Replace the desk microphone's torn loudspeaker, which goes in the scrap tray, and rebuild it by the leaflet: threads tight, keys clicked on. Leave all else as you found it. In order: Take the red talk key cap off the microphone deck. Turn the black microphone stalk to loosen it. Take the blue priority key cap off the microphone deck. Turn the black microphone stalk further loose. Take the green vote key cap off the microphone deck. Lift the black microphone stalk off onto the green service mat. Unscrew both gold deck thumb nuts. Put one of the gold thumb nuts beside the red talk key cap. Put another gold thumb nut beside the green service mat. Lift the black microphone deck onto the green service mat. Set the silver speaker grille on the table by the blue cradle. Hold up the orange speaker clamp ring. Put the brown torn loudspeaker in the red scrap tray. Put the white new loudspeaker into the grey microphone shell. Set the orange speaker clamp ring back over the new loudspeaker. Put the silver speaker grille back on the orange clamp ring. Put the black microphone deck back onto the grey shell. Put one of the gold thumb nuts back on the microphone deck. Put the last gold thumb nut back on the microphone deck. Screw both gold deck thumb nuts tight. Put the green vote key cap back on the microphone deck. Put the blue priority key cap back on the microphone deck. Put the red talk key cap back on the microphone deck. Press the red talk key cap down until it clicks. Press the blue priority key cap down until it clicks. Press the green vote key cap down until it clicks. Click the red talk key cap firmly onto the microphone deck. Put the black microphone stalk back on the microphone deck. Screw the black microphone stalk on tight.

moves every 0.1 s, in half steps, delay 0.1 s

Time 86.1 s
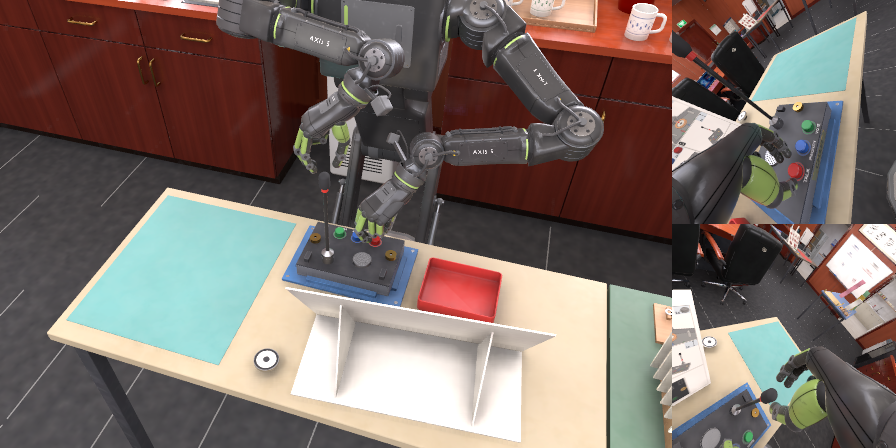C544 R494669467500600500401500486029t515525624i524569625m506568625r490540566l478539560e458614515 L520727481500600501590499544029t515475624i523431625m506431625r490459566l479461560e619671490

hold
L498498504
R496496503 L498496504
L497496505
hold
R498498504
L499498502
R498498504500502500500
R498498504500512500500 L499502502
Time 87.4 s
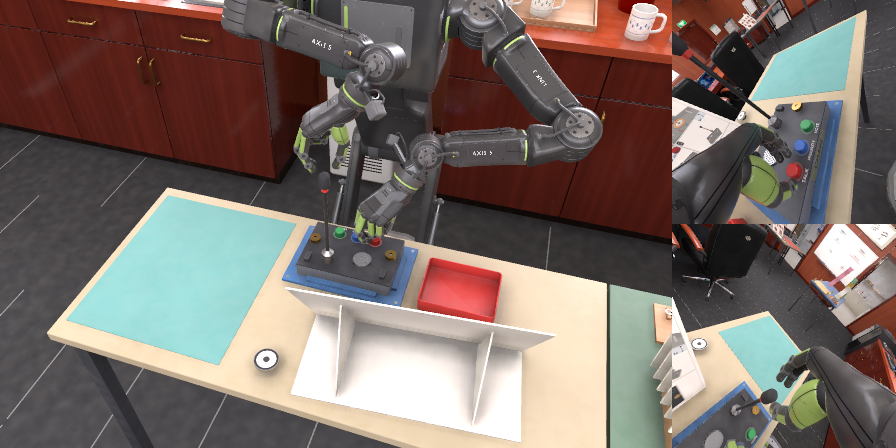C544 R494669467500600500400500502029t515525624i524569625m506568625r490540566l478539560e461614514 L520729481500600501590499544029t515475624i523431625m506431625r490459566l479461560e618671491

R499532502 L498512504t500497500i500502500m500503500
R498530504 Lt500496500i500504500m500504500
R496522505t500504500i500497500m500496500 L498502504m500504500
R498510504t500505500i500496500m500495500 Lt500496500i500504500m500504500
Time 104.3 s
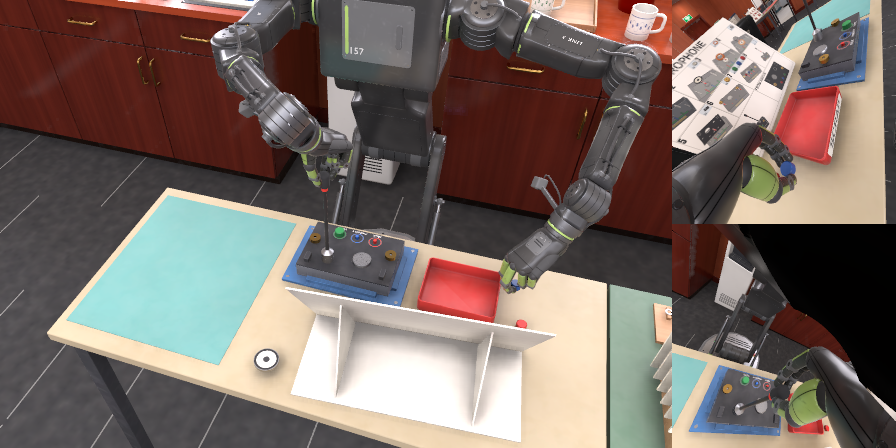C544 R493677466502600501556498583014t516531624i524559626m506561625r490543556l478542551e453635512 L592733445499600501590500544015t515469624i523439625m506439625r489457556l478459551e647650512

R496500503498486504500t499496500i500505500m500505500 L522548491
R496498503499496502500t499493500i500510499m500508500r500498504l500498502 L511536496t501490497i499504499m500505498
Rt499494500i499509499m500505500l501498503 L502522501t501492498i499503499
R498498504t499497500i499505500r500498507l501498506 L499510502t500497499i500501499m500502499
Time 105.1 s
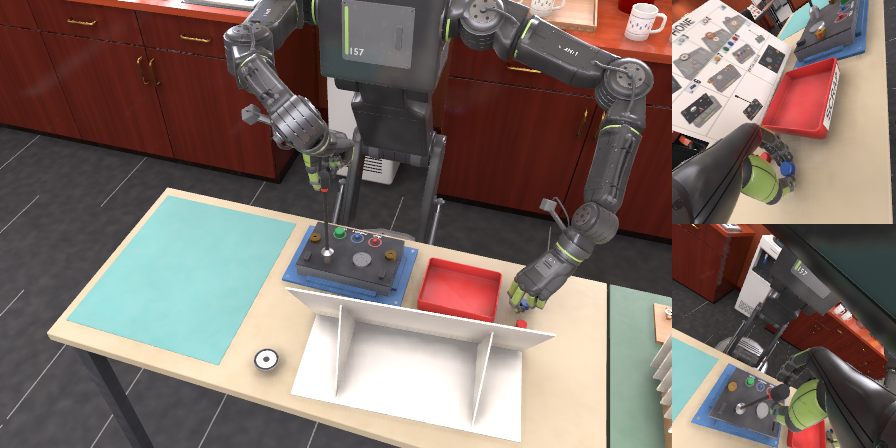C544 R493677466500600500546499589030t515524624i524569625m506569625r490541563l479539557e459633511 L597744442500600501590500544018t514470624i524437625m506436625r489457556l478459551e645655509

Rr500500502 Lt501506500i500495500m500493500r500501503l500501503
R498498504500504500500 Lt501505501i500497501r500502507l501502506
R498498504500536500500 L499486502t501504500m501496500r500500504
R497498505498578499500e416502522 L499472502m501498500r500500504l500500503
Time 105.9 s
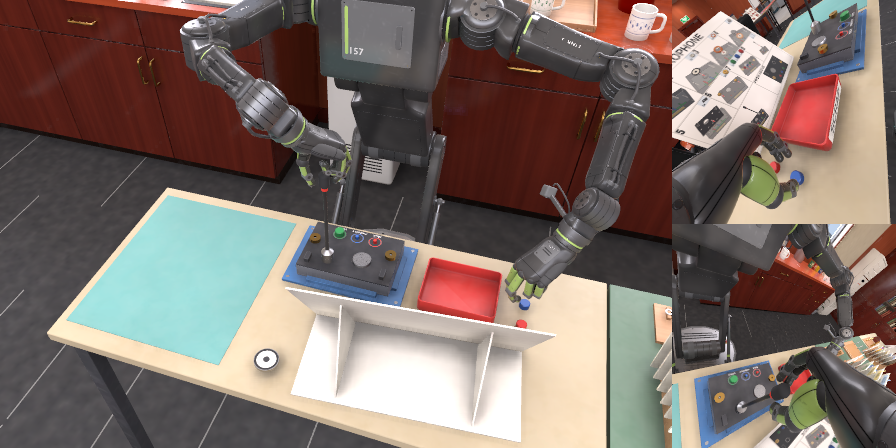C544 R492677466499600500593501536030t515524624i524569625m506569625r490541565l479539559e437633519 L595735443500600501590500543031t515477624i524431626m506430625r490459564l478461558e647651511

R502496505497606496500e436462556 L442458530500508500500t500499500r500501501
R503496504497592496500 L439478531500508500500l501500501
R501498503499586497500e481436535 L437490530500508500500r500501501
R501498503499578497500 L437494530500508500500
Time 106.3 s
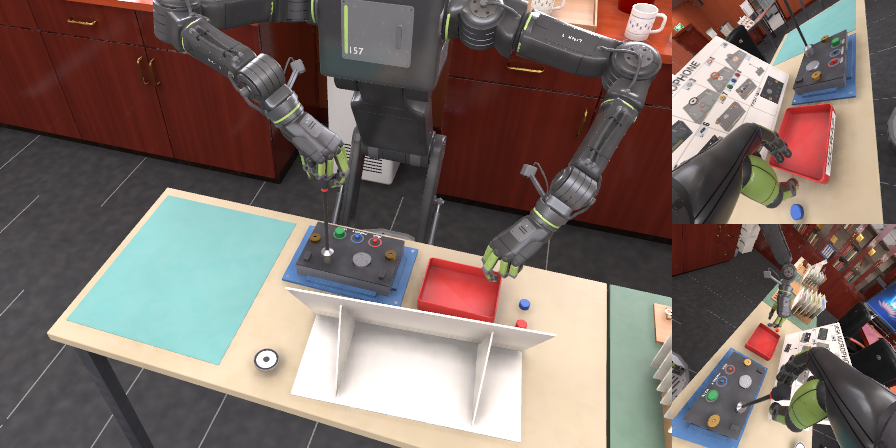C544 R493677466499600500591501459030t515524624i524569625m506569625r490541565l479539559e422625532 L583726449500600501593499538029t515476624i524431626m507431625r490459566l479461559e647649512

R500498504498572499500 L436496532501508503500
R500498504500570500500e529426509 L436498532499508502500
R500496504501570498500 L434498533500508500500
R501498503500570500500e525476490 L431496534500510500500
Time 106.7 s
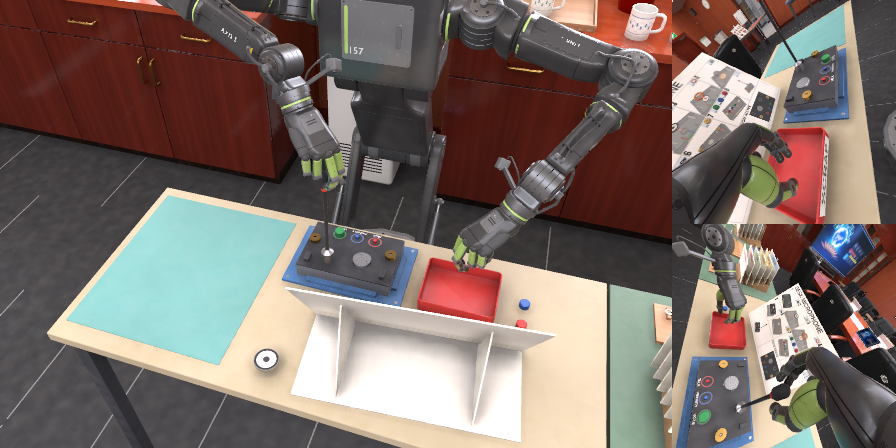C544 R493677466500600500550500413030t515524624i524569625m506569625r490541565l479539559e424609536 L568726456500600501595500531029t515475624i524431626m507431625r490460566l479461559e645650508

R499498502500570500500e514518476 L428496535500510500500
R500498500498580499500e520534463 L418498538500510500500e469512463
R498498499500598500500 L400498548500512500500
R500498500500612500500 L386496554500514500500
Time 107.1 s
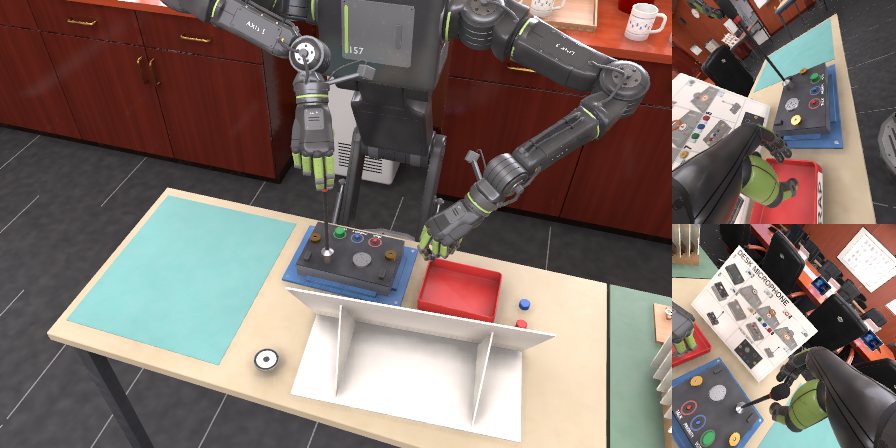C544 R493677467501600500494500400030t515524624i524569625m506569625r490541565l479539559e429609532 L551725464500600501597500524029t515475624i524431626m507431625r490460566l479461559e640653502

R502496501499618502500 L382498557500516500500
R503498504500618500500e601496450 L385498556499514502500
R500498504502618501500e601498459 L390498554499514502500
R498496504502616501500t500505500i500496500m500496500 L398496551500514500500
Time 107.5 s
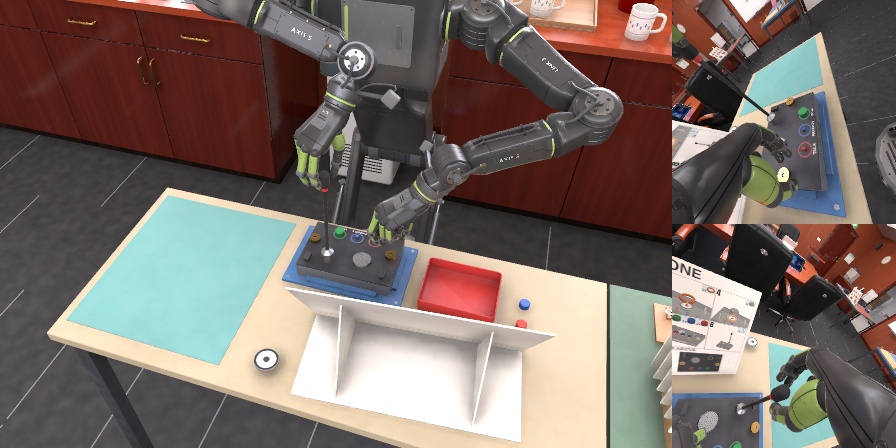C544 R494677466501600499419501441030t515524624i524569625m506569625r490541565l479539559e448608521 L526725476500600501599500513029t515475624i524431626m507431625r490460566l479461559e625661490

R501496503500612500500e563566457 L408496545498512499500e420522464
R501498503500592500500i500496500m500496500e538586463 L419498539500510500500e425516471
R497502505502548501500t500504500i500496500m500496500 L434500533500508500500
Rt500504500i500496500m500496500 L450502527499506502500
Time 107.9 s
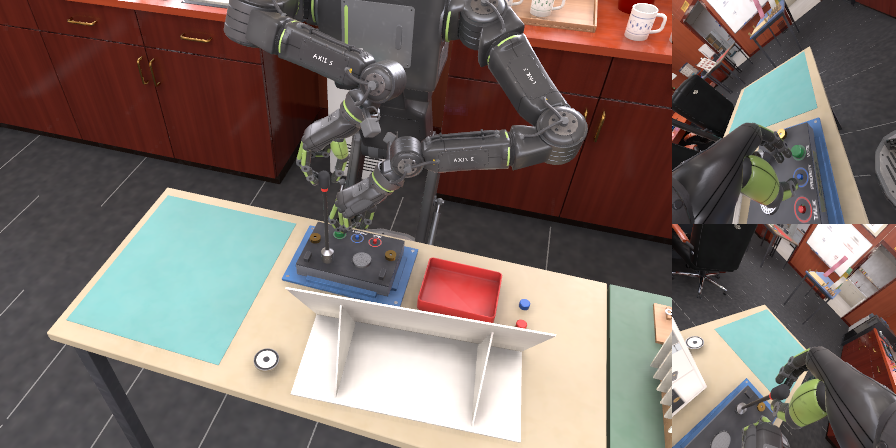C544 R494677466500600499401501511021t515529624i524565625m506565625r490541565l479539559e462618513 L507726485501600502600499504029t515475624i524431626m507431625r490460566l479461559e607666482

Ri500496500m500496500 L468506520499504502500
Rt500499500i500496500m500498500 L483508512
R499498502501500498500t500501500i500499500m500499500
Rt500506499i499498499m500498499
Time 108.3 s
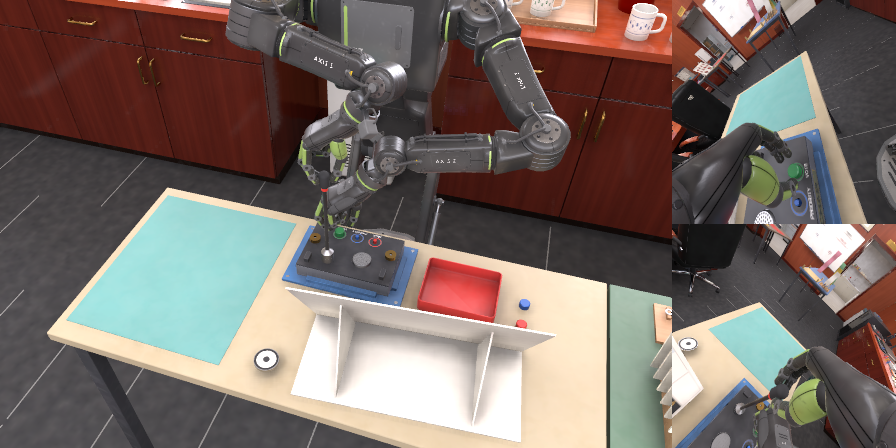C544 R494677466500600500401500512017t515530625i524561626m506562626r490541565l479539559e463619513 L501727488500600501600500501029t515475624i524431626m507431625r490460566l479461559e600669481

Rt501511497i499496498m500495498r500500498l500500498
Rt501513496i499494498m500494497r500500497l501500497
hold
Ri499493498m499493497r500500497l501501497
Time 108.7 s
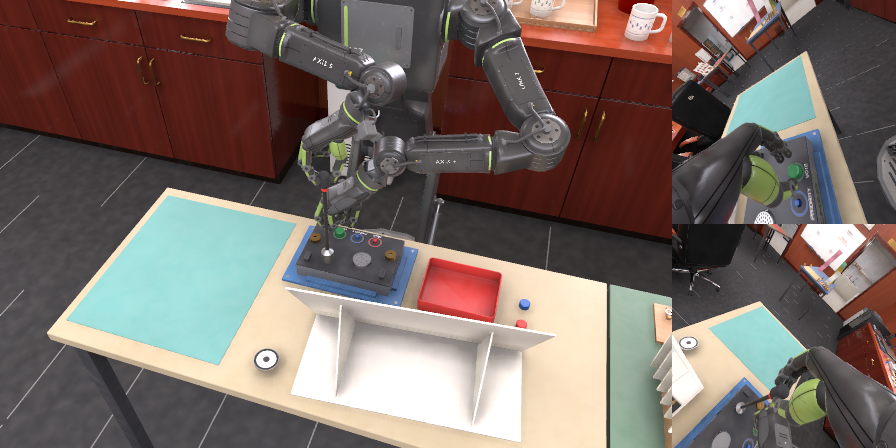C544 R494677466501600500401501512014t515533624i524561625m506562625r490541563l479539557e462619513 L501727488500600501600500501029t515475624i524431626m507431625r490460566l479461559e600669481

Rr500500497
Rl500500498
Rm500494498r500500497l500500498
hold
R500498504500484500500t501515495i498493498m500492497r500501497l500501498 L499500502
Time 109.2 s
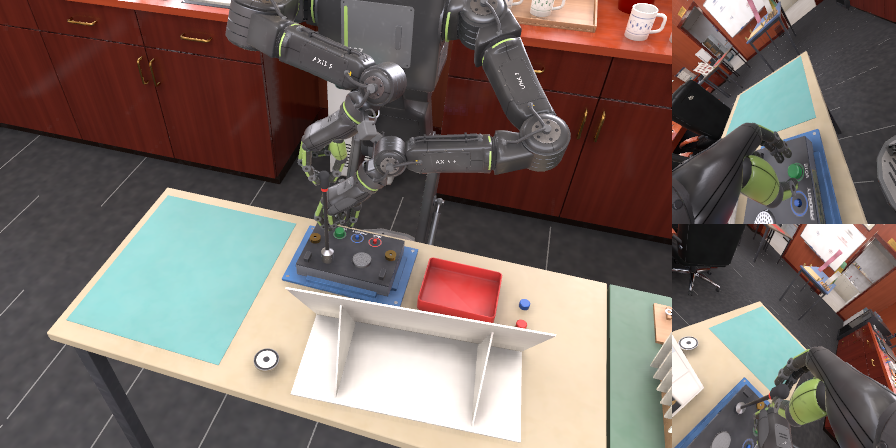C544 R494677466501600500401501512013t515533624i524561625m506561625r490541559l479540554e462619513 L501727488500600501600500501029t515475624i524431626m507431625r490460566l479461559e600669481

R500498504500446500500t501516495i498492498l500501498 L499506502
R498498504498412499500e453458524 L499512502
R497498505498396499500i499491497r499501499l500501499 L499516502
R499498506500392500500e426474536 L499518502t500496500i500506500m500505500
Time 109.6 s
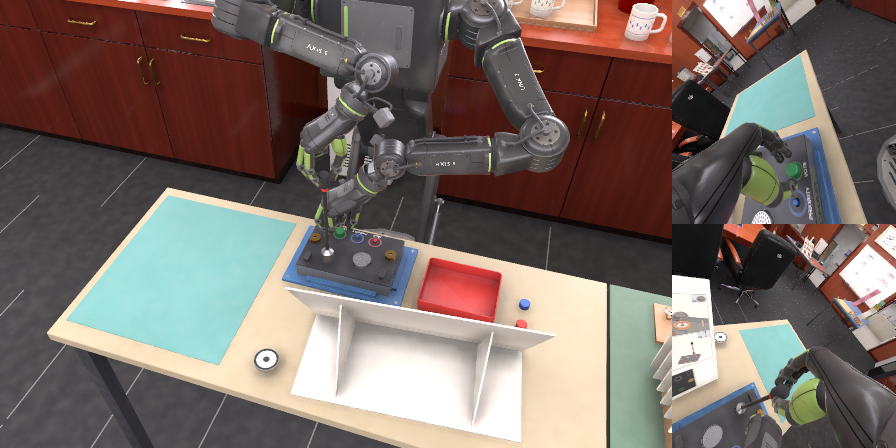C544 R494677466501600500406501466013t515533624i523561625m506561625r490541557l478541551e456615516 L501729488500600501600500501029t515475624i524431626m507431625r490460566l479461559e600670481

R500498504500392500500 L497516501
R498500504500390500500e408504545 L498510504t500496500i500506500m500505500
R499500506500390500500 L501504503t500496500i500506500m500505500
R499498506500392500500 L501500503t500496500i500506500m500505500
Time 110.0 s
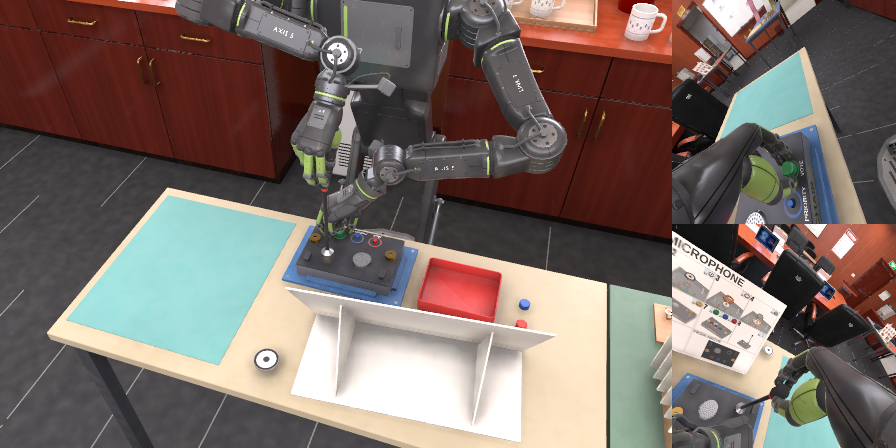C544 R493676467500600500462500407013t515533624i524560625m506561625r490542556l478542551e439612524 L500732488500600501600500501020t515472624i524437626m507436625r490460566l479461559e599671482

R497500505501402498500e433524543 Lt500501500i500507499m500505500
R498500504501410498500e452514537 Lt500499500i500503499m500501500
R500498504500416500500 Lt500491497i499505498m499503498r500500499l500500499
R500498504501420498500 Lt501484495i498507497m499505497r500500497l500500497
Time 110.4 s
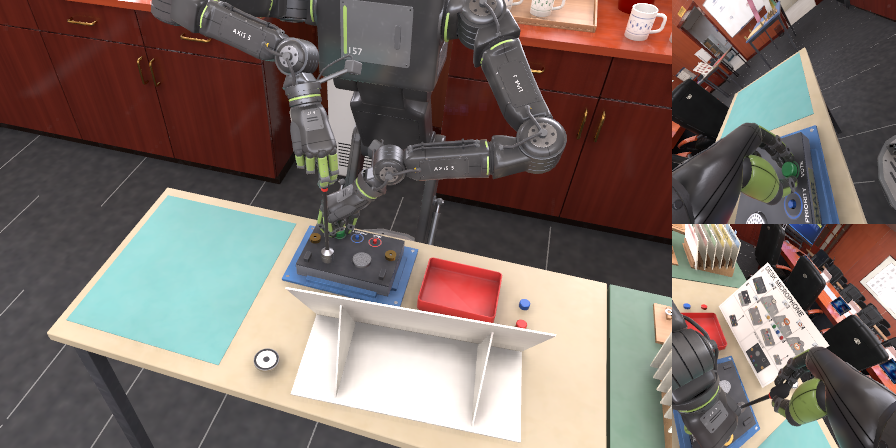C544 R493676467500600500534500406013t515533624i524561625m506561625r490542556l478542551e424616534 L500732488500600501600500501017t515472625i524440626m507440626r490460566l479461559e600671482

R498500504501424498500 Lt502481495i498510497m499507497
R498500504501426498500e494538493 Lt502483495r500500497
R498498504503426499500 L501498503r500500497l501499498
R499498502503424499500 L501496503t501484495i498510496l501499498
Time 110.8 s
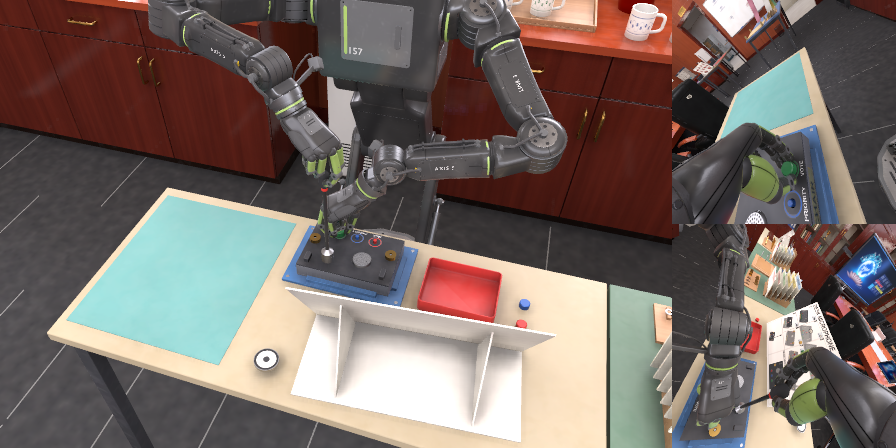C544 R492676466500600499575499434013t515534624i524561625m506562625r490542556l478542551e420623535 L500732488500600501600500501014t515469624i524440626m506440625r490460563l479461557e600671482

R499500502502416501500 Lr500500497l501499498
R498498504500406500500 L499494502i498511496r500499497l500500498
R499498502500396500500e573524439 L499490502
R499500502502392501500 Lr500499497l500500498
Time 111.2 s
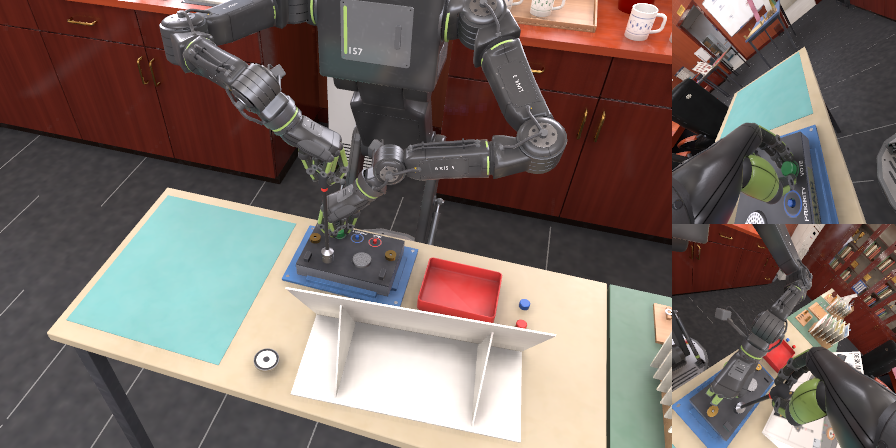C544 R492677466500600500600500501013t515534624i524561625m506562625r490542556l478542551e426634527 L500732488500600501600500501014t515469624i525440626m505440625r490459559l479460554e600671482

R499500502500390500500 L501490503
R499500502500390500500t500513496i498492498m500492497r500501499
R501498503499406502500t500506498i499496499m500496499e607486460 L499498502i497509497m500507497r500499499l500499499
R500498504501428503500t500499500i500501500m500501500r500499500e586478477
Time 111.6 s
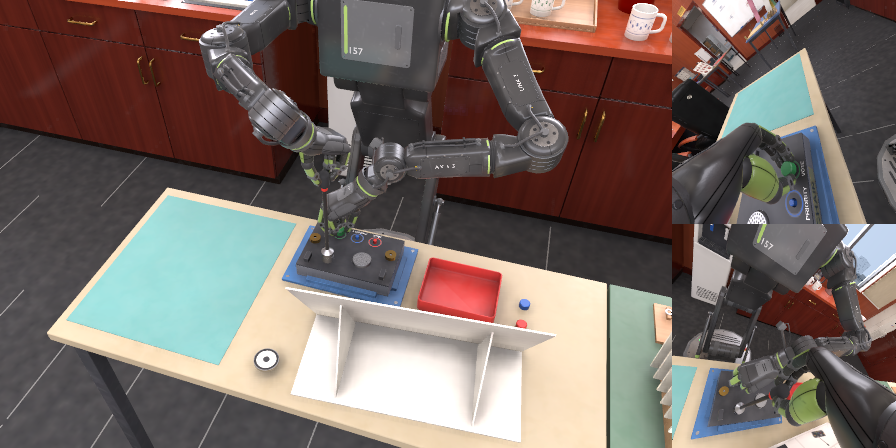C544 R493677466502600500574499567013t515533624i524561625m506562625r490542556l478542551e447635514 L501731488500600501600500501013t514469624i525441626m506440625r490459557l479460552e600671482

R498500504501456503500t500498500i500503500m500503500r500499500
Rt500496500i500505500m500505500 Lt503484495r500499499l500499499
Rt499494500i500507500m500507500r500500503l500499501
Rt499494500i500505500m500505500r500499504l500499503
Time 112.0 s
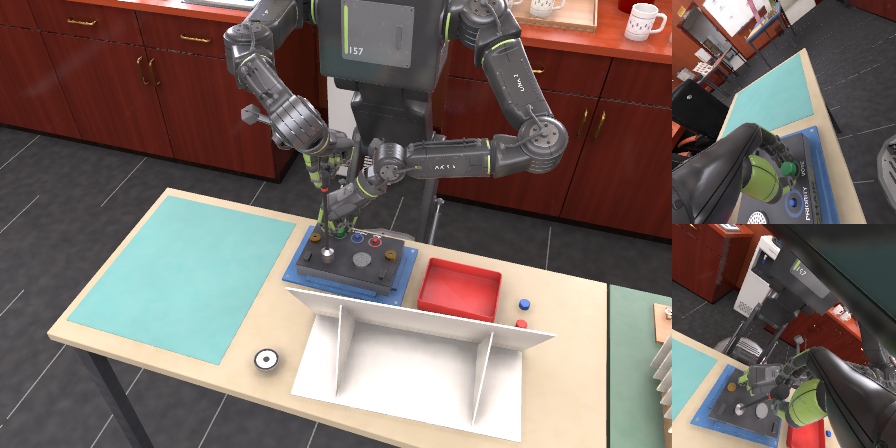C544 R493677466501600501546499589021t515529624i524565625m506565625r490542556l478542551e459633511 L501731488500600501600500501014t515469624i524440626m506440625r490458556l478458551e600671482

Rt500496500r500501505l500499503
Rt500499500r500499505l501499506
Rr500499505l500500503
R498498504497532501500l500500503e468494507 L499496502t501486496m500506497
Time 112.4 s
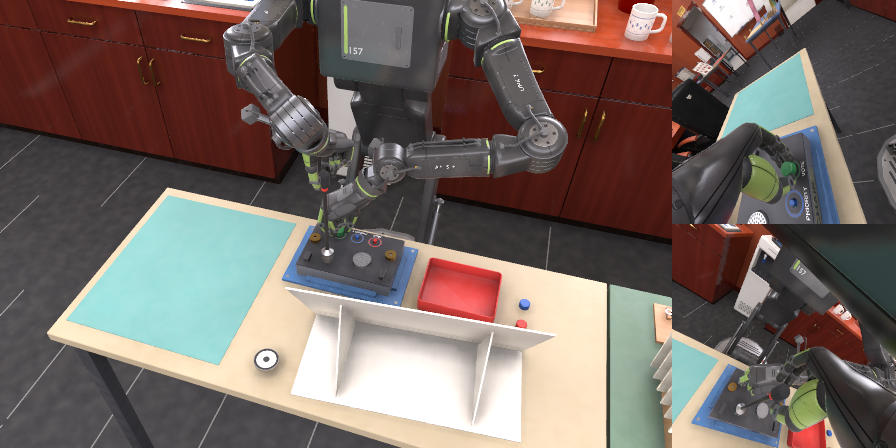C544 R493677466500600501547499588029t515525624i524569625m506569625r490542561l478540555e459633511 L501731488500600501600500501014t515469624i524440626m506440625r490457556l478458551e600671482

R498498504497574501500r500500502l500500502 L499494502
R495498506498602499500r500500502 L498486504t501487496i499509497
R497498507499614497500r500500501e382500553 L498476504
R499496506501620498500e390488565 L509472500t502487496m501505498
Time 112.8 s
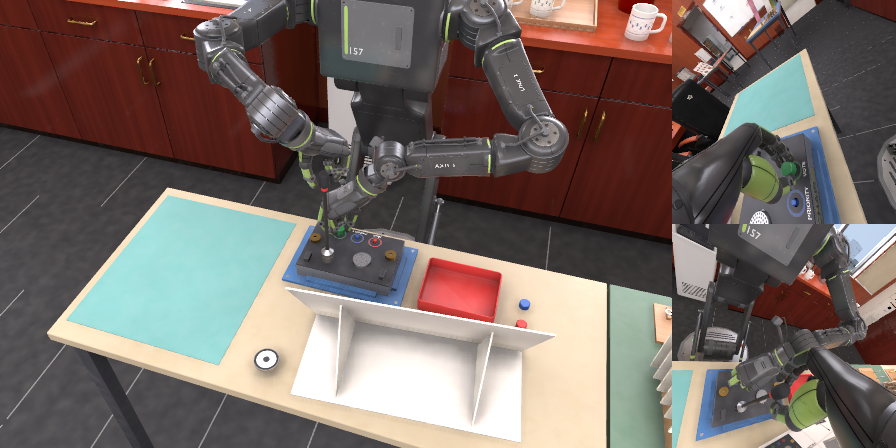C544 R492677466499600499587501549029t515525624i524569625m506569625r490540566l478540559e444633516 L501729488500600501600500501014t515469624i524441626m506440625r490457556l478458551e600670482

R502496505501620498500l501499501 L522476495
R504496506499608497500e432464559 L536484490500502500500t502488496i498508497
R505496504497594496500e456444550 L546492486
R503498504498586499500e481428540 L553498485
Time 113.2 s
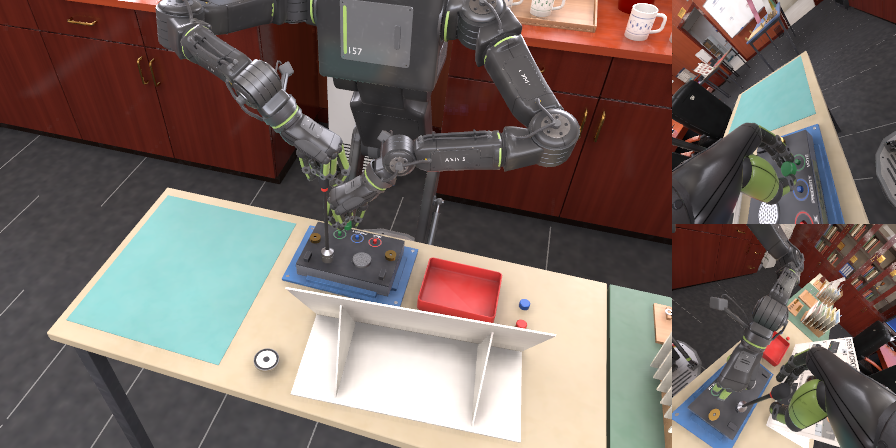C544 R492677466499600501597501476029t515525624i524569625m506569625r490540566l479539560e425627529 L505725486500600501600500501014t515470624i524441626m507440625r490457556l478458551e604667482

R501498503498578499500 L556500484
R501498503499572497500 L559500484501502498500
R501498503501568498500e534420512 L559498484
R501498503500568500500 L560498482500502500500
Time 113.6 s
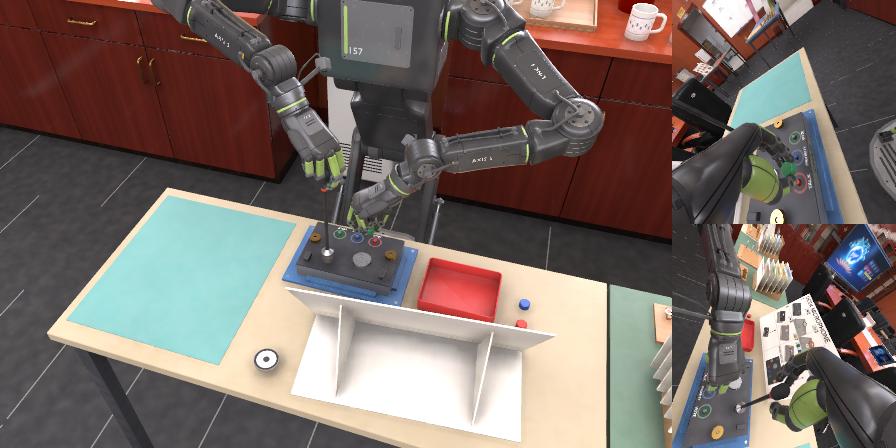C544 R493677466500600500567500426029t515525624i524569625m506569625r490540566l479539560e423611536 L517725482500600501600500500014t515470624i524441625m507440625r490457556l478458551e615663485

R501498503500568500500e537456496 L565498480
R503498504500568500500e517502484 L569498480500502500500
R502498501500570500500e509528471 L572498479
R498496499500586500500e534518461 L594500469501502498500
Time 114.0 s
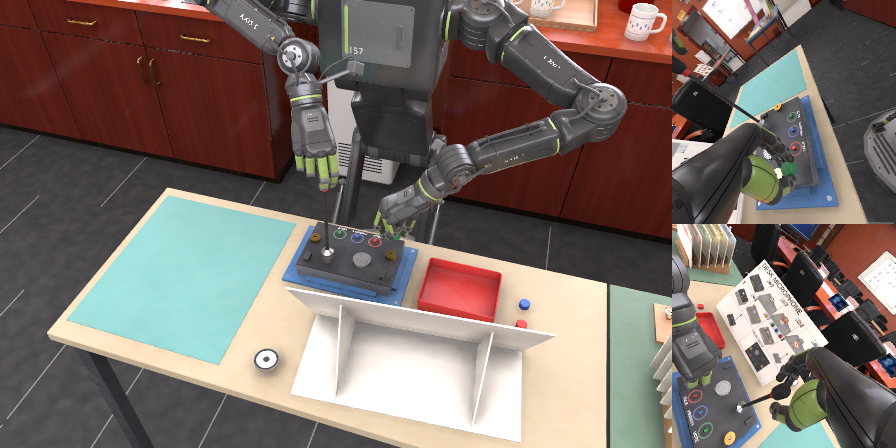C544 R493676467500600500516500401029t515525624i524569625m506569625r490540566l479539560e431601536 L533725477500600501600500498014t515470624i524441625m507440625r490457556l478458551e627659491

R499498502500606500500 L618500461500504500500
R504498502499616502500 L632498459500504500500
R504496502499618502500e605490452 L637496459500504500500
R501498503500618500500 L630498460500504500500
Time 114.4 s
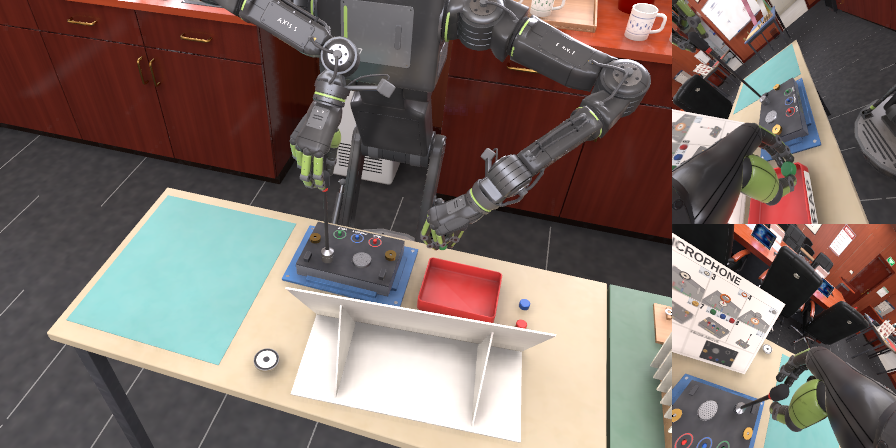C544 R493677466501600500441500419029t515525624i524569625m506569625r490540566l479539560e443602526 L559725468500600501600500497014t515470624i524441625m507440625r490457556l478458551e640653503

R497498501500618500500t500505500i500495500m501495500e582536453 L621500460
R497498501500614500500e558578448 L610510464501504498500
R499498502503604499500i500495500m500495500e541600451 L601522468
R497502505503566499500t500504500i500495500m500495500e525570470 L588538473498504499500t503487497i498507498
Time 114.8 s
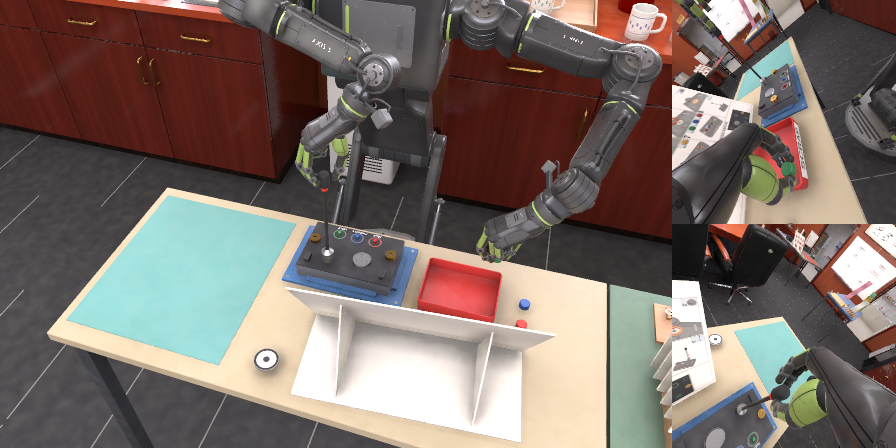C544 R494676466501600498400500492021t515529624i524564625m507565625r490540566l479539560e460610517 L586727459499600502600501494014t515470624i524441625m507440625r490457556l478458551e647649511

R497502505502524501500t500504500i500495500m500499500 L575548478
R499498506500504500500t500504500i500495500 L555554486
Rt500499500i500494500 L537552491
Rt500503499i499498499m500497499 L517540497
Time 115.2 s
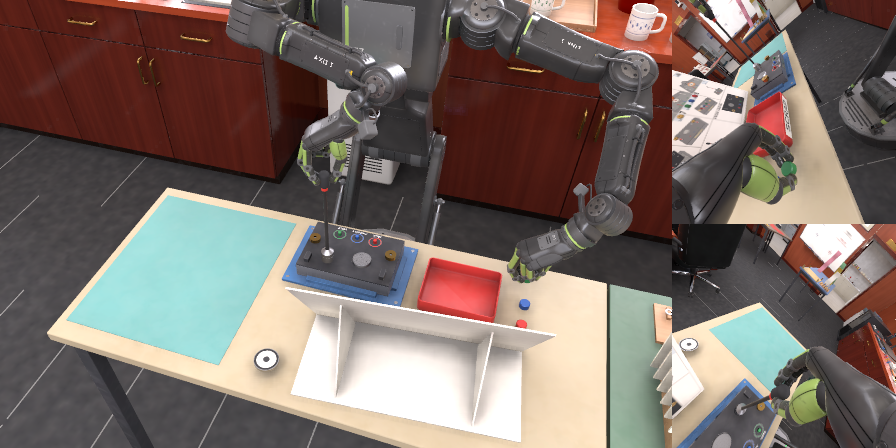C544 R494676466500600499401500512016t515531625i524560626m507564626r490540566l479539560e462618513 L601738454499600501600501493014t516470624i524440626m507440625r490457556l478458551e646652510

Rt500508498i499496498m500495498r500500498l500500498 L504524500t501490497i499507498m499504498
Rt501513496i498495497m499493497r500500497 L499510502t500496499i500503499m500502499
Rt501511497i499495498m499495498l501500497 L498504504t500501500i500499500m500499500
Rr500500497l501501497 Lt500503500i500497500m501497500
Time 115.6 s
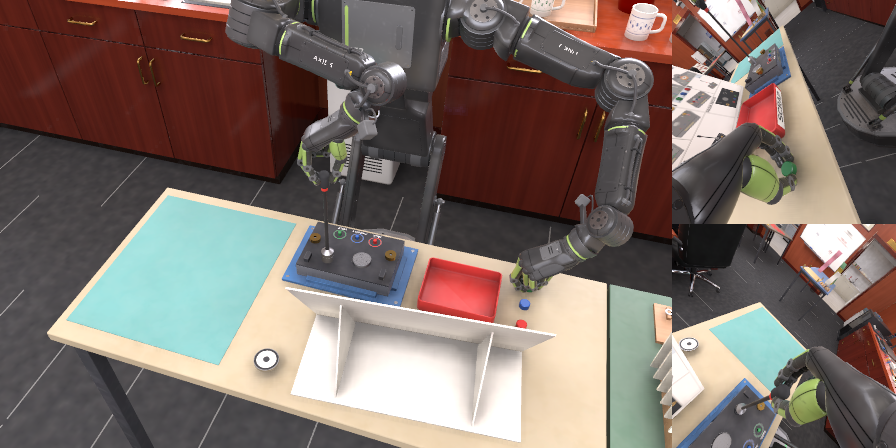C544 R493677466500600499401500512014t515532624i524560625m506562625r490540564l479539558e462618513 L602744454499600501600501493015t516470624i524440626m506440625r490457556l478458551e644655509

Rt500510497i499494498r500500497 L499498502t500504500i500494500m500495500
Rt500511496m500494498l500500498 Lt500506500i500489500m500492500r500502503l500501501
Rt500512496i498493498r500500497l500500498 Lt500506500i499489500r500502506l501503503
Rl500500498 Lt500505500i499491500r500502506l501502506
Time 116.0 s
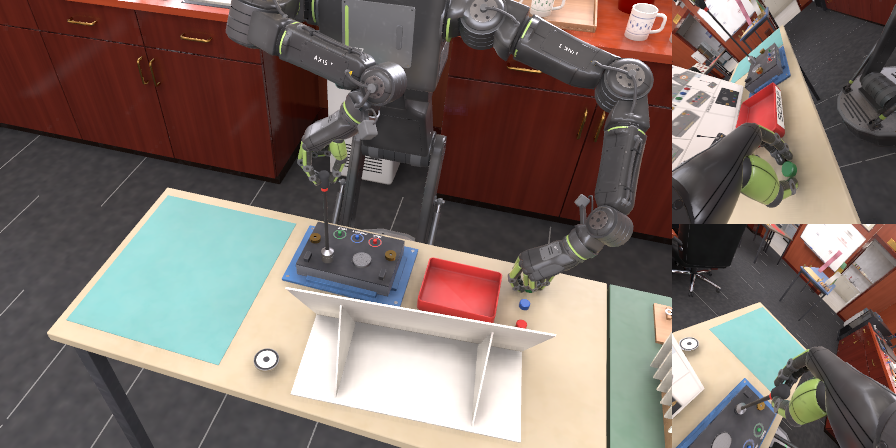C544 R494677466500600500401500512013t515533624i524560625m506562625r490540561l479540555e462618513 L602744453499600501600501493027t515475624i524433626m507433625r490459557l478458551e644655509

R498498504500482500500r500501497l500501498 Li499495499r500500503l500501504
R500498504500442500500i499493498l500501498 Lt500498500i500499499r500500505l500501506
R499498506500410500500e453460524 Lt500493500i500503500m500502500l500501503
R499498506500396500500r500501498l500501498 Lt500488498i500506500m499504499r500500501l501500500
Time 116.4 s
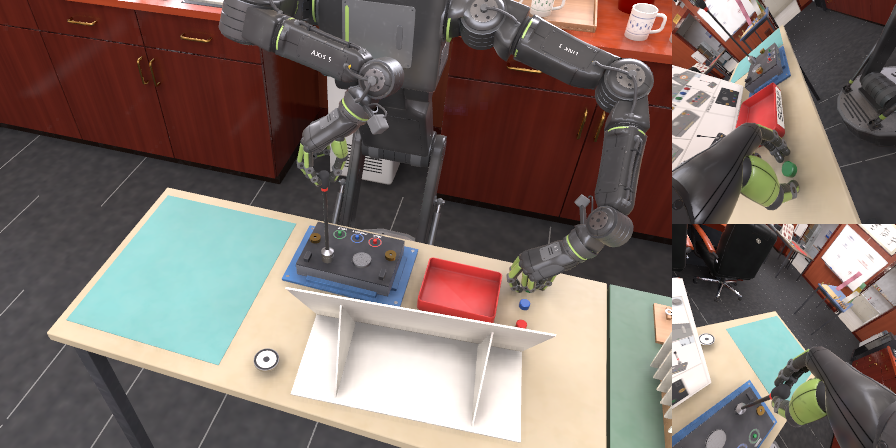C544 R494677466500600500401500483013t516533624i524560625m506562625r490541558l478541552e459617514 L602744453500600501600501493034t515478624i523427625m507431625r490460564l478461558e644655509

R499498506500390500500 Lt501486497i500507499m499505498r500500497l501499497
R497498505501388498500 Lt500503500i501501500m500499500r500500501l500500501
R497498505501390498500t499511497r499502499 Ll500500502
R497498507500390500500e411518548 Lt499509502m500497502r500500502l500500502
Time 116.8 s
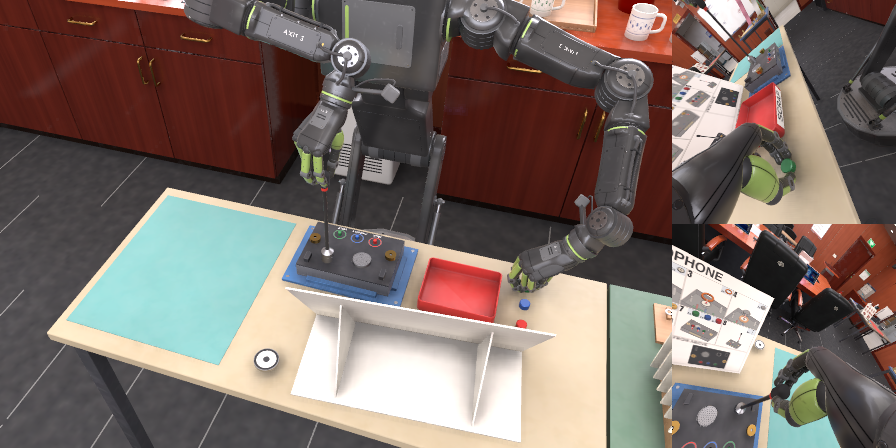C544 R494676466500600500445501416013t516533624i524560626m506562625r490542556l478541551e442612522 L602744454499600501600501493021t516470623i524433625m506433624r490460564l479461558e644655509

R497500507500392500500e420524548 Lt499504501r500500501l500500501
R497500505500400500500e434530542
R497500505499406497500
R496498505499414497500
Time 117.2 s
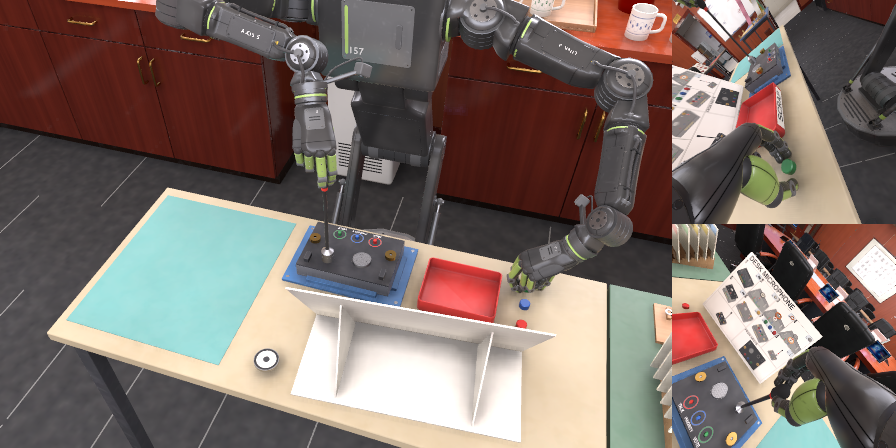C544 R493676467499600500520500402013t515533624i524560626m506563625r490543556l478542551e425617532 L602744454499600501600501493029t515476624i524431625m506431626r490460566l478461559e644655509

R496498505501420498500
R496498503501424498500
R497500501501424498500e500534491 Lt500499500
R497500501500424500500
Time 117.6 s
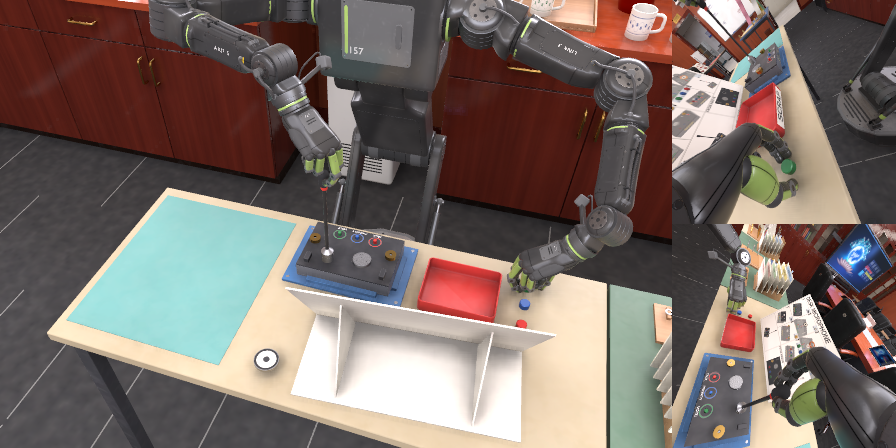C544 R493676467500600500572500431013t514533624i524559625m506562625r490543556l478542551e419625535 L602744454500600500600500493029t515476624i524431625m506431626r490460566l478461559e644655509

R497498501498420499500
R496498500500410500500
R496500500500402500500e559530446
R498500499500396500500
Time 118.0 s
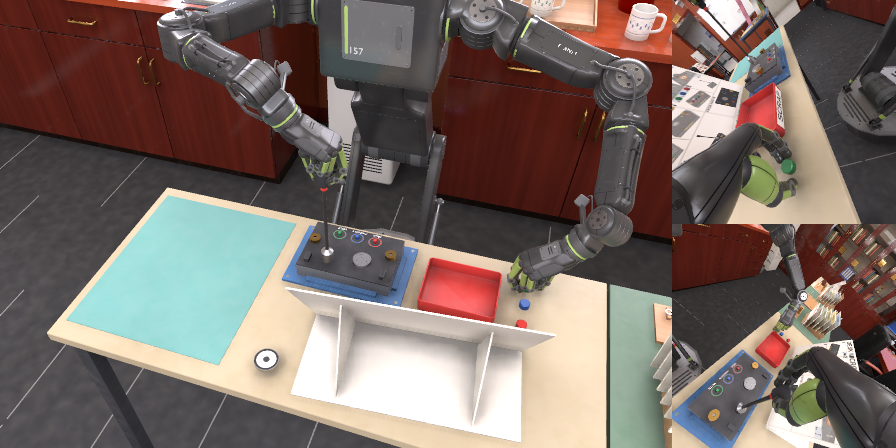C544 R492677467500600500599500488013t514533624i524559625m506562625r490543556l478542551e424634529 L602744454500600500600500493029t515475624i524431625m506431626r490460566l478461559e644656509

R500498500500392500500
R499500502499388502500e613496439
R499500502499392502500
R499498502499412502500
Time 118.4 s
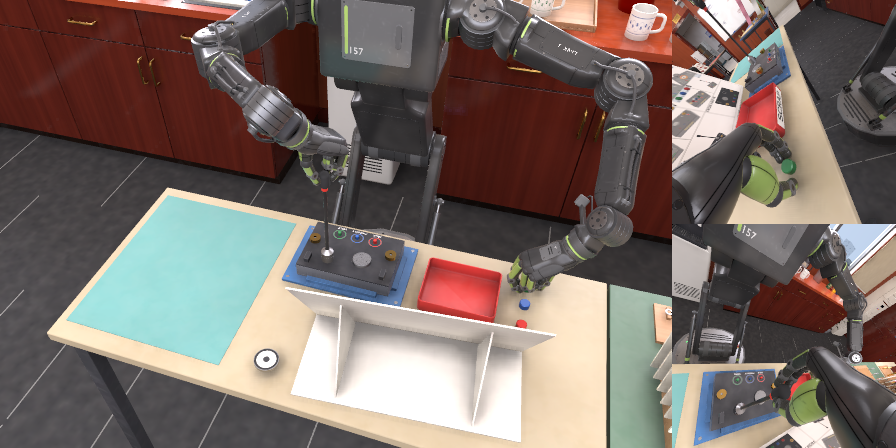C544 R493677466501600500577499564013t514533624i524559625m506562625r490543556l478542551e443636516 L602744453500600501600500493029t515475624i524431625m506431626r490460566l478461559e644655509

R498498504499436502500e577476477
R495492502498466504500
R495486502498490504500t501509497i499494498m500495498 Lt500501500m501500499
Rt500507498i499495498m500496499
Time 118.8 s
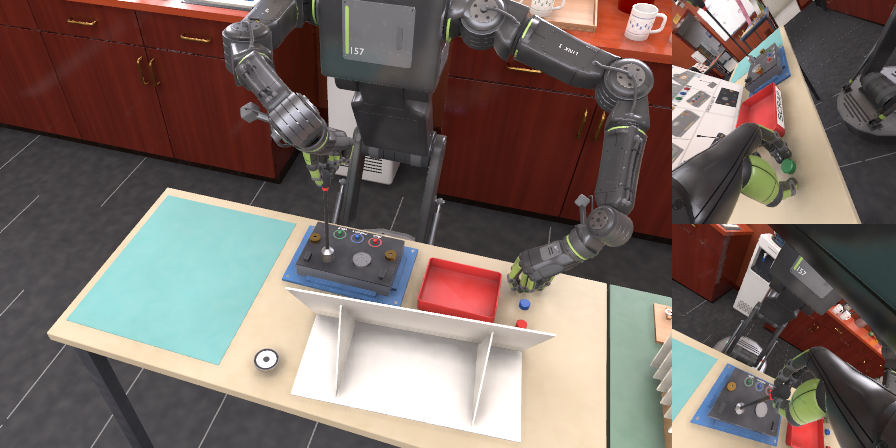C544 R493676466501600500546500589013t514533624i524559625m506563625r490543556l478542551e458632511 L602744453500600500600500493028t515475624i524431625m506431626r490460566l478461559e644655509

R498494504
Rt501508498
Lm499500501
Lt501501500
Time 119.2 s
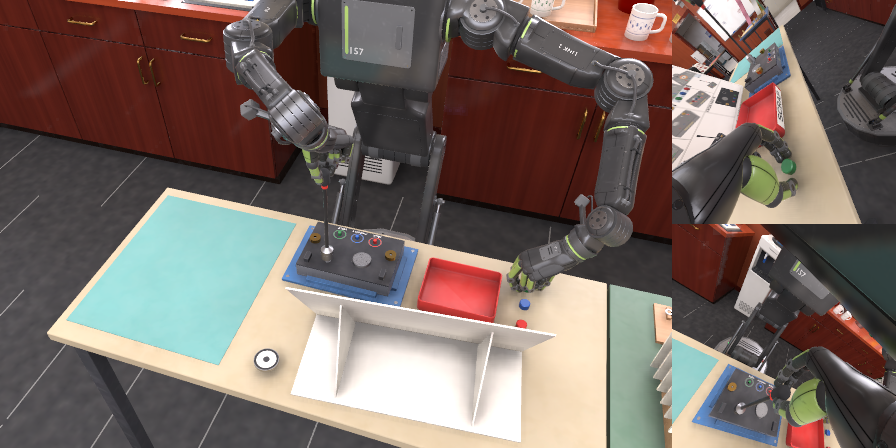C544 R493675466500600500546500589013t514532624i524558625m506563625r490543556l478542551e459631511 L602744453500600501600500493029t515475624i524431625m507431625r490460566l478461559e644655509

hold
hold
R497486505e506482501 L498484504
R494476504500504500500e508470502 L496468503500502500500
R479474503500514500500 L489448504500508500500t500499500
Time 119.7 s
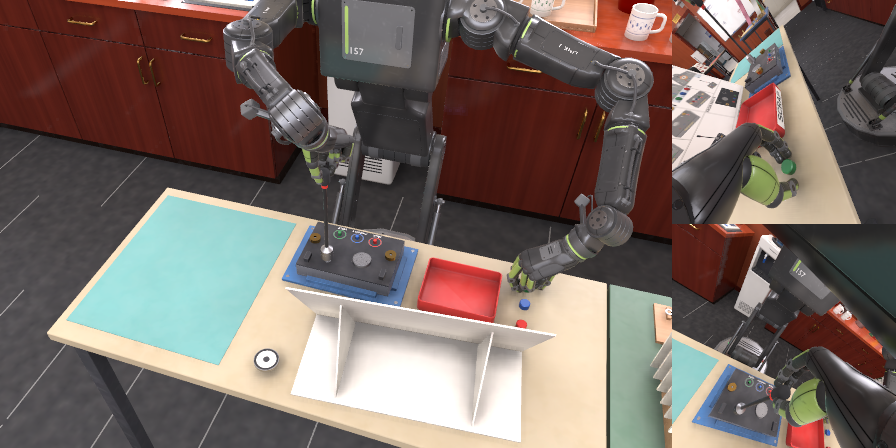C544 R493674466500600500547500589013t514532624i524559625m506562625r490543556l478542551e459630511 L602743454500600501600500493029t516476624i524431625m506431626r490460566l478461559e645655509

R460482501500528500500 L474436508500518500500t499500500i500499500m500499499e501480494
R433490497500548500500 L450432512500536500500
R412496494500564500500 L427440514500554500500m500499500
R393498492499578497500 L406460520501570498500
